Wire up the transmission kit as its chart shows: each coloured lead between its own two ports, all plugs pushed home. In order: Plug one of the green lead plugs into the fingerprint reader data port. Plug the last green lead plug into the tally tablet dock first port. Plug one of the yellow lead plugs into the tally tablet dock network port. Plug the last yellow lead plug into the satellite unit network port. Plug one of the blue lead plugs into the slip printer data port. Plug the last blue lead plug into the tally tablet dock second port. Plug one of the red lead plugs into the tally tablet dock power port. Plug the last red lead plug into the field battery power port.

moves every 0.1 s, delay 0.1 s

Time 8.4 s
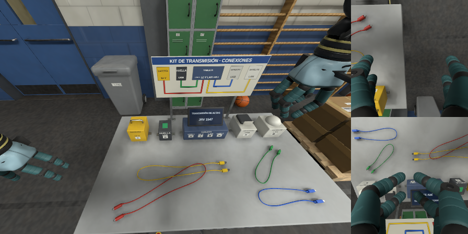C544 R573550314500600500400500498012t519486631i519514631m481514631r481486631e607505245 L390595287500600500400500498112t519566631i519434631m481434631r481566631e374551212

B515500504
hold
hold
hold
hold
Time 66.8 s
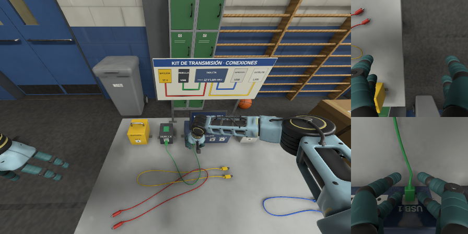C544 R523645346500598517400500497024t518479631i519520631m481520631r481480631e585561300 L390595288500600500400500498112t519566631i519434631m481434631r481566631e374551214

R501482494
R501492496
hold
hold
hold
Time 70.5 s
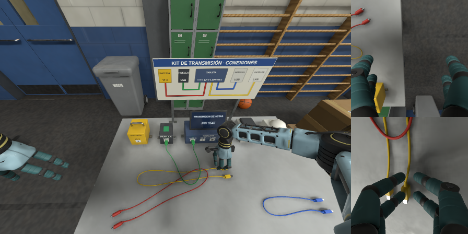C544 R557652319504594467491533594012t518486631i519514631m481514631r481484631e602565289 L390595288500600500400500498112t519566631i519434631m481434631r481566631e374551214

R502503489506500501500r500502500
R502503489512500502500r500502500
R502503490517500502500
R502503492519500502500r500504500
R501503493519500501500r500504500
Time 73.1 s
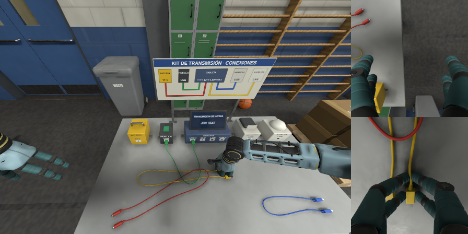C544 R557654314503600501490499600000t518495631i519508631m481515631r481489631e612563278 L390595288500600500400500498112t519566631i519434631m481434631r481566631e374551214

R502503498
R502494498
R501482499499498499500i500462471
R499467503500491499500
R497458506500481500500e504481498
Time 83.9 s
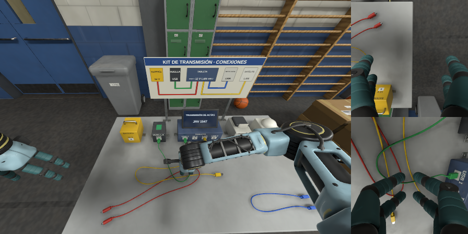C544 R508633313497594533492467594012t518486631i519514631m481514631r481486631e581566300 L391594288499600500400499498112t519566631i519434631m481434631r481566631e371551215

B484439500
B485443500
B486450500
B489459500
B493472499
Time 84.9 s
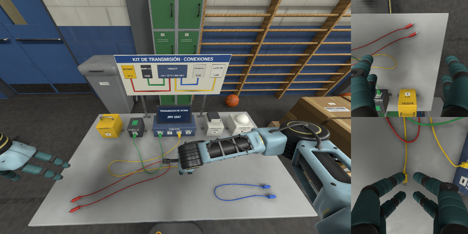C544 R508633313498595533493467594012t518486631i519514631m481514631r481486631e584566299 L390595288500600500400500498112t519566631i519434631m481434631r481566631e375551214

hold
hold
R500500500
hold
hold
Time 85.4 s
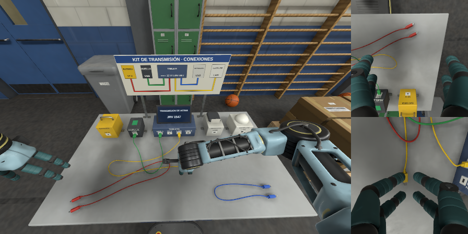C544 R507633313498594533493467594012t518486631i519514631m481514631r481486631e583567300 L390595288500600500400500498112t519566631i519434631m481434631r481566631e374551214

hold
hold
R501512501
R501525503500499500500
R500532503
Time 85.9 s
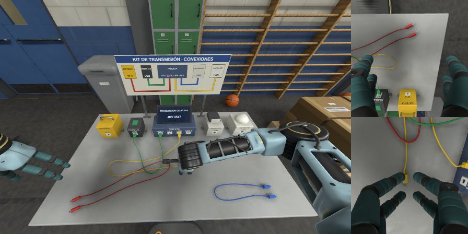C544 R507638314498595532492467594012t518486631i519514631m481514631r481486631e583568300 L390595288500600500400500498112t519566631i519434631m481434631r481566631e374551214

R501528503500499501500
R501519501
hold
hold
hold
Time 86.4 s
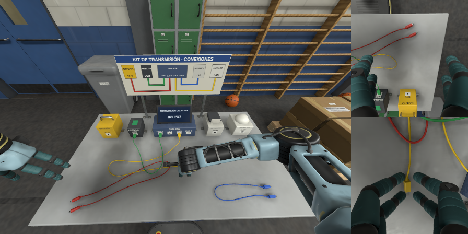C544 R507644315497595532492467594012t518486631i519514631m481514631r481486631e582572299 L390595288500600500400500498112t519566631i519434631m481434631r481566631e374551214

hold
R503511499499500500500
R504522499
R504526499e497509498
R503521499499500500500
R501512502502500500500
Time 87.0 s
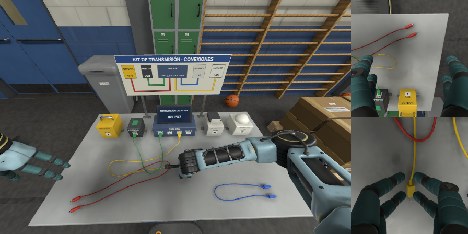C544 R508651315497595531492469595012t518486631i519514631m481514631r481486631e582575298 L390595288500600500400500498112t519566631i519434631m481434631r481566631e374551214

R501505505504500500500
R500502508502500500500
R501502510497500500500
R500502510490500500500m500502501
R500502509485500499500
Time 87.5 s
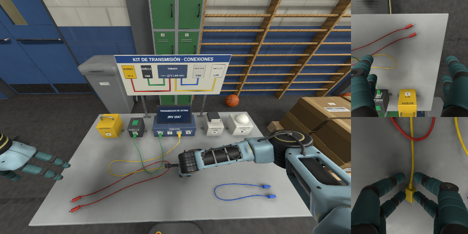C544 R508653318498596528492472596012t518486631i519514631m481516631r481486631e581575298 L390595288500600500400500498112t519566631i519434631m481434631r481566631e374551214

R500502507482500499500
R500502506481500499500m500498500
R500503505482500498500
R500505504484500496500m500497500
R500504502489500496500
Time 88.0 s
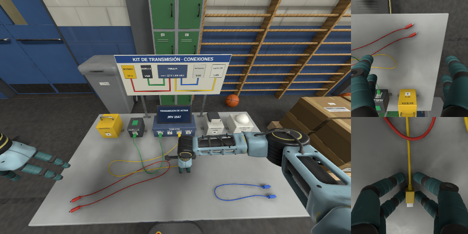C544 R508654320501600505491495600011t518486631i519514631m481516632r481485631e577574300 L390595288500600500400500498112t519566631i519434631m481434631r481566631e374551214

hold
Rm500497499r500501499
Ri500501500
R501503499500500500500r500502499
hold
R501503499t500504501i500496501r500501500
Rm500499500
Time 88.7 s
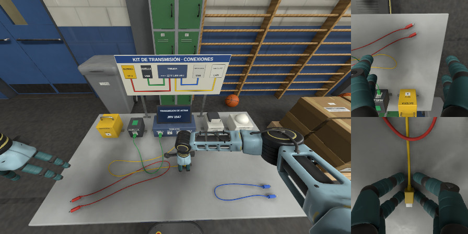C544 R507654321503600500491501600011t518486631i519513631m481514631r481484631e575575300 L390595288500600500400500498112t519566631i519434631m481434631r481566631e374551214

Rt500505500
Rt500506500i500495500r500501500
Rt500506500i500494500
Rt500505500
Rt500505497i500492496m500489496r500510496
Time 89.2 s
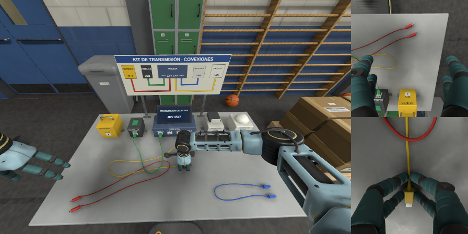C544 R507654321503600500491501600000t518493631i519508631m481515632r481484632e576575300 L390595288500600500400500498112t519566631i519434631m481434631r481566631e374551214

Rt500516491i500477486m500473486r500527487
Rt500524484i500465474m500462475r500538476
Rt500526483i500463471m500460471r500540472
R502497498i500464472
R502487498e501491503
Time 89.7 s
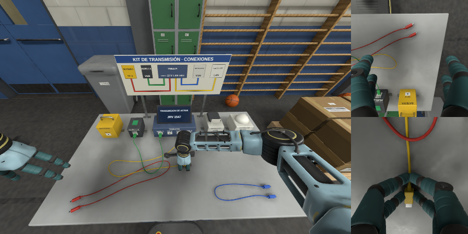C544 R507655321503600500492500600000t518495630i519505630m481512631r481486631e576575300 L390595288500600500400500498112t519566631i519434631m481434631r481566631e374551214

R507472500500497499500t500524484
R517457503500493500500
R533455507500485500500
R550465511500478501500
R562478515500472500500
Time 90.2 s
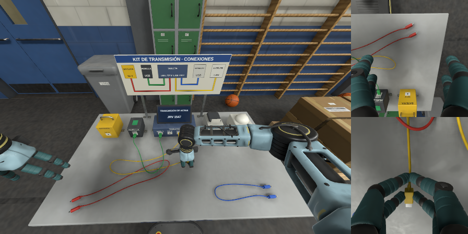C544 R514642322503600501482500598000t518495630i519505630m481512631r481486631e585566299 L390595288500600500400500498112t519566631i519434631m481434631r481566631e374551214

R568488517499469500500e547482476
R570493518499468500500e544484473
R571497517499468500500e541485471
R571498517500469500500
R571499517500469500500
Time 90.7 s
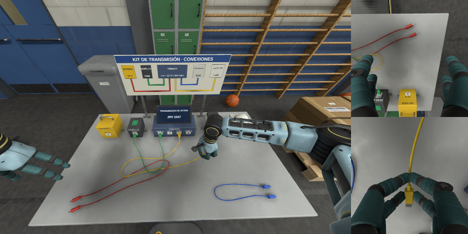C544 R541637329501600501442500581000t518496630i519505630m481512631r481486631e603560288 L390595288500600500400500498112t519566631i519434631m481434631r481566631e374551214

R570499518500469500500
R570500518499469500500
R570500518499469500500
R570501518499469500500
R570501518500469500500e509497488
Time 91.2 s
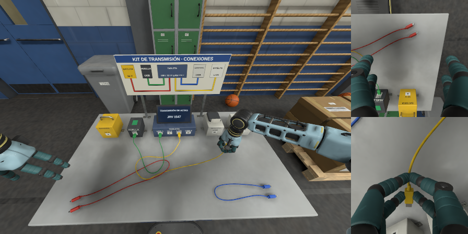C544 R569637337500600500413500549000t518496630i519505630m481512631r481486631e613558278 L390594288500600500400500498112t519566631i519434631m481434631r481566631e374551214

R570502519500469499500e506497491
R569505520500470499500e501499499
R566510522500471499500
R555514525500476499500
R537517528500483499500
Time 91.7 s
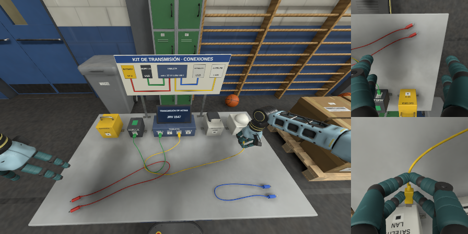C544 R597640347499600499400499508000t518496630i519505630m481512631r481486631e613559277 L390594288500600500400500498112t519566631i519434631m481434631r481566631e374551214

R519515528
R507512524501496499500
R501507517
R499504509501499499500
hold
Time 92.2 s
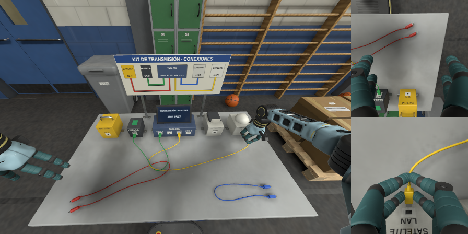C544 R604645356500600499400500497000t518496630i519505630m481512631r481486631e606563285 L390594288500600500400500498112t519566631i519434631m481434631r481566631e374551213

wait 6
R500499499
hold
hold
hold
hold
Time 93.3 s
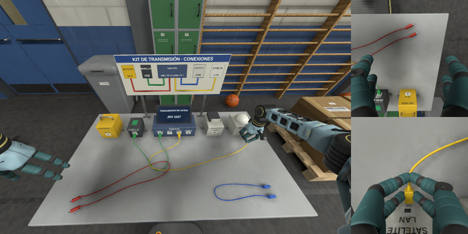C544 R604645357500600499400500497000t518496630i519505630m481512631r481486631e605563285 L390594288500600500400500498112t519566631i519434631m481434631r481566631e374551214

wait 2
R500500500501500500500
R501501501503499500500
R502502503505499500500
R502502504505499500500
R501501505504499500500
R501500506
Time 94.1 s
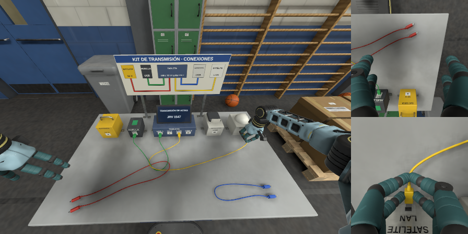C544 R605646359500600504400501495000t518496630i519505630m481512631r481486631e606564285 L390594288500600500400500498112t519566631i519434631m481434631r481566631e374551214

R500500507
R500499507
R500499507
R500499506
R499500507
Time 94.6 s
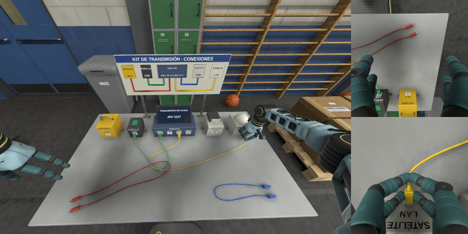C544 R605646362500600505400500495000t518496630i519505630m481512631r481486631e603564287 L390594288500600500400500498112t519566631i519434631m481434631r481566631e374551214

R500500508m500461472
R499500509
R499499509
R499499510
R499500511
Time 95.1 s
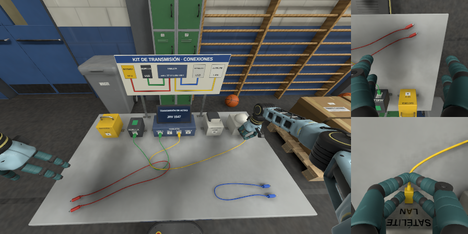C544 R605646365500600505400501495000t518496630i519505630m481512631r481486631e600566291 L390594288500600500400500498112t519566631i519434631m481434631r481566631e374551215

R499500511
R499499512
R499499514
R500501501500500500500
R499501500501500500500
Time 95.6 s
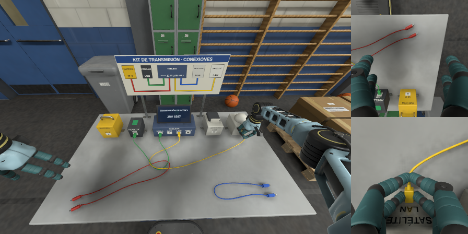C543 R605646367500600504400501495000t519496629i519505630m481512631r481486631e597567294 L390594289500600501400500498112t519566631i519434631m481434631r481566631e374551216

hold
R499500501
hold
hold
R498499500501500500500
R498499498
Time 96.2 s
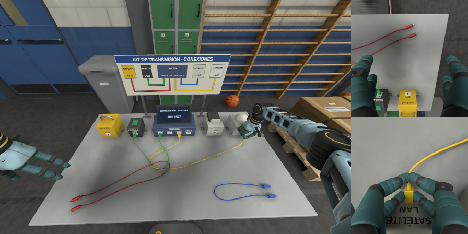C544 R605646365500600504400501495000t518496629i519505630m481512631r481486631e599566290 L390594288500600500400500498112t519566631i519434631m481434631r481566631e373551215

R498499497
hold
hold
hold
hold
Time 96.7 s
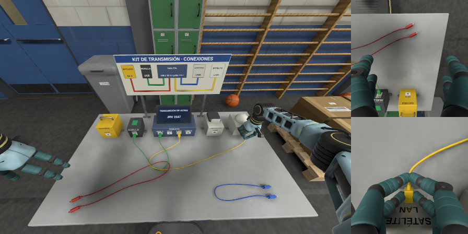C544 R604646364501600505400501496000t518496629i519505630m481511631r481486631e601565288 L390594288500600500400500498112t519566631i519434631m481434631r481566631e373551213

R499499499t500521487i500468476m500464476r500537476
R499499500t500508495i500484490m500479489r500522489
Rt500491500i500505499m500499498r500502498
Rt500486501i500514501m500507500r500495500
R499494498t500487502m500508500r500495500
R500488495m500508500r500496500
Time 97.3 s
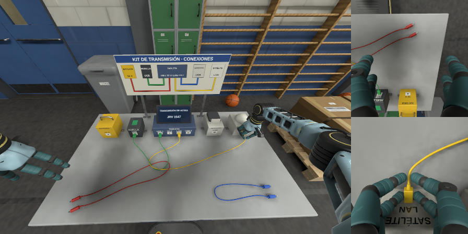C544 R604646364500600505400501495015t518484630i519515630m481516631r481482631e601565289 L390594288500600500400500498112t519566631i519434631m481434631r481566631e374551214

R501479491t500497501m500503500
R501473489r500499500
R501478491r500501500
R500487494
hold
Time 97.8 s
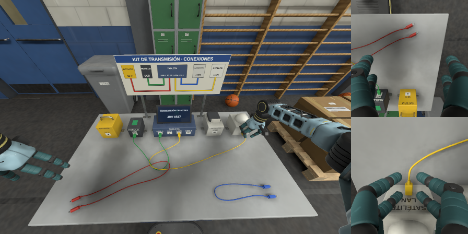C544 R604638361501600506400501495022t518480631i519519631m481520631r481481631e606561285 L390594288500600500400500498112t519566631i519434631m481434631r481566631e374551214

hold
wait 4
R501499499
hold
R501499498
hold
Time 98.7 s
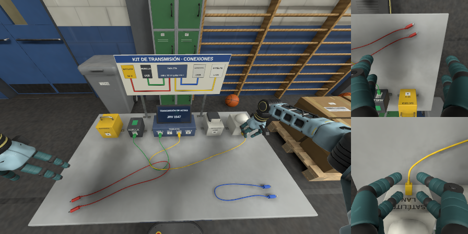C544 R604638361500600505400501495022t518480631i519519631m481520631r481481631e607561284 L390594288500600500400500498112t519566631i519434631m481434631r481566631e374551214

hold
hold
hold
R499499487500506502500t500505499i500496500m500496500r500505500
R498499473500513503500
R498498455500523506500t500504500i500496500m500496500
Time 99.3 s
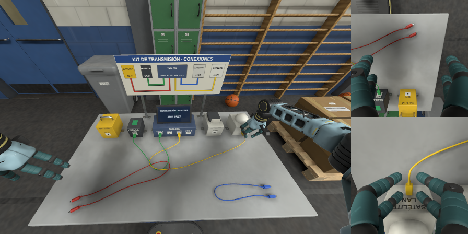C544 R604638359500600505400500498018t518483631i519517631m481518631r481483631e609561281 L390594288500600500400500498112t519566631i519434631m481434631r481566631e374551213

R497498442500529508500t500502499i500496499m500496499r500504499
R497498434501534510500t500509497i500486495m500486495r500514495
R496499431501536510500t500502499i500496499m500496499r500504499
R496499431502537510500t500506498i500490496m500490496r500510496
R496500431503536510500t500496502i500507503m500506503r500493503
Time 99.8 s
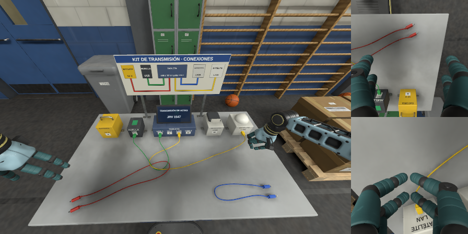C544 R603637333492599510411488545001t518490629i519507628m481508628r481493628e623557257 L390594288500600500400500498112t519566631i519434631m481434631r481566631e373551214

R496500431504536509500i500507503
R496500431505536509500e505484426
R496499433506536508500e498484424
R494500435507537508500e490486427
R490502440507537507500r500499500e486484433
